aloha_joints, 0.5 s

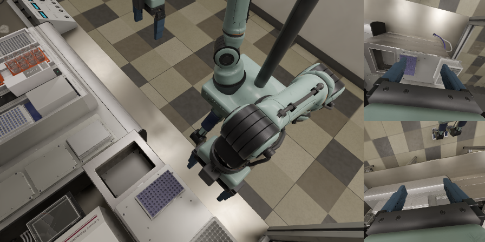R joints 46 -20 28 88 -6 92 -21, 235 -324 1194, 7 0 -100, 0 100 0, 94. L joints -43 26 -39 49 -6 97 5, 434 157 1190, 14 0 -99, -1 100 0, 88. Torso joints 306. Camera 582 174 1698, -35 -29 -89, -74 66 7
[-0.745, 0.460, -0.678, 0.862, -0.097, 1.694, 0.092, 0.94, 0.796, -0.351, 0.491, 1.539, -0.105, 1.613, -0.364, 1.00, 0.306]

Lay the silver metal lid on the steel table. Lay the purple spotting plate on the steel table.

[-0.757, 0.572, -0.650, 0.936, -0.092, 1.344, 0.186, 0.88, 0.749, -0.040, 0.812, 1.500, -0.328, 1.354, 0.018, 1.00, 0.306]
